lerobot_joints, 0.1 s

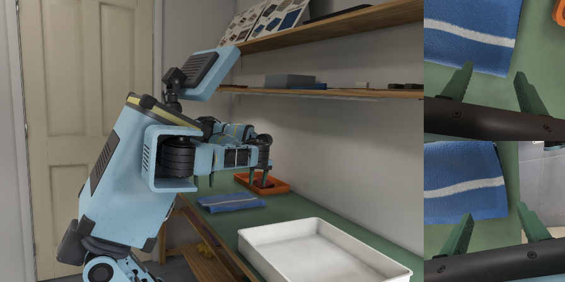R joints 112 -12 -94 100 -102 85 19, 314 161 900, 10 10 -99, -99 -5 -11, 63. L joints 119 20 -101 72 -79 86 -43, 574 117 907, -12 -1 -99, 99 -6 -12, 59. Torso joints 412. Base. Camera -183 -1039 1341, 40 90 -17, 92 -40 4
{"right_j1.pos": 111.9, "right_j2.pos": -11.6, "right_j3.pos": -93.6, "right_j4.pos": 100.4, "right_j5.pos": -102.3, "right_j6.pos": 84.9, "right_j7.pos": 19.3, "right_grip.pos": 57, "left_j1.pos": 119.1, "left_j2.pos": 19.9, "left_j3.pos": -100.6, "left_j4.pos": 71.8, "left_j5.pos": -78.6, "left_j6.pos": 85.6, "left_j7.pos": -42.7, "left_grip.pos": 54, "t1.pos": 411.7, "forward.pos": 0.0, "left.pos": 0.0, "turn_left.pos": 0.0}

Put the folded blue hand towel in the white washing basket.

{"right_j1.pos": 111.7, "right_j2.pos": -11.7, "right_j3.pos": -93.3, "right_j4.pos": 100.3, "right_j5.pos": -102.1, "right_j6.pos": 85.6, "right_j7.pos": 23.0, "right_grip.pos": 57, "left_j1.pos": 119.0, "left_j2.pos": 19.5, "left_j3.pos": -100.6, "left_j4.pos": 71.2, "left_j5.pos": -78.3, "left_j6.pos": 85.6, "left_j7.pos": -39.5, "left_grip.pos": 54, "t1.pos": 411.7, "forward.pos": 0.0, "left.pos": 0.0, "turn_left.pos": 0.0}
